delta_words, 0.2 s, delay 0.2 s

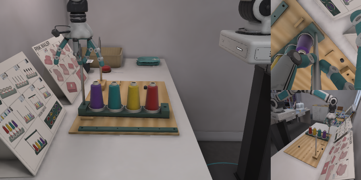R -211 240 967, 0 100 1, 12 -1 99, 6, tips 0 -10 145, 89 -29 145, 7 9 146, -6 9 146, -90 -29 144. Base. Camera 471, 0 35 94, 100 -1 0

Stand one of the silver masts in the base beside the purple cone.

R down 18 tipaway 0 close 6t500519487i500500500m490485489r510485489l500500500 B500500500
